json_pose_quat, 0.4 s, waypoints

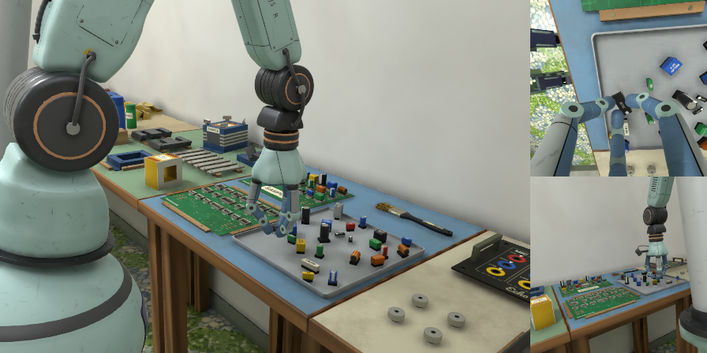R 306 22 58, 0 0 -100, 91 -41 -1, 14, tips 0 -14 146, 16 9 147, -12 5 146. Base. Camera -108 -641 411, 48 82 -31, 87 -49 3
{"arm": {"position": [0.306, 0.022, 0.058], "rotation": [0.002, -0.841, -0.541, 0.001], "gripper": 0.014, "thumb": [0.000, -0.014, 0.146], "index": [0.016, 0.009, 0.147], "middle": [-0.012, 0.005, 0.146]}, "base": [0.000, 0.000, 0.000]}

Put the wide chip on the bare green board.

{"arm": {"position": [0.312, 0.071, 0.062], "rotation": [0.001, -0.689, -0.725, 0.002], "gripper": 0.000, "thumb": [0.000, -0.011, 0.145], "index": [0.010, 0.005, 0.144], "middle": [-0.008, 0.004, 0.144]}}
